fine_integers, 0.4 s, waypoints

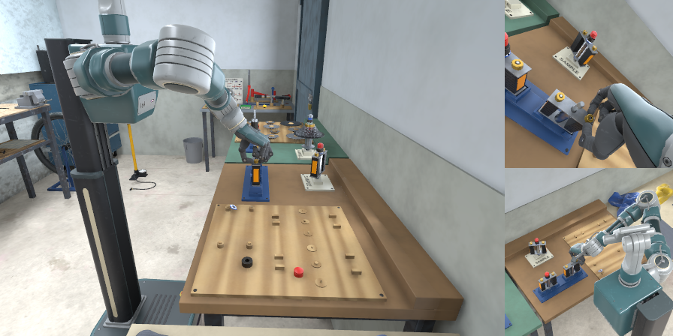R 455 -28 104, 0 -1 -100, 99 12 0, 7, tips 17 31 107, 19 62 108, 6 45 64, -10 41 58, -22 41 52. Base. Camera 499 -869 440, -6 92 -38, 100 7 1
45524,-2809,10362,20785,23525,-138,696,1716,3119,10691,1935,6176,10829,626,4453,6402,-994,4136,5752,-2216,4074,5182,0,0,0

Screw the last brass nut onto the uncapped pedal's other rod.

45510,-2610,10362,10425,29664,-95,757,1705,3200,10581,1835,6232,10828,625,4354,7236,-983,3943,6204,-2159,3968,5759,9,13,9
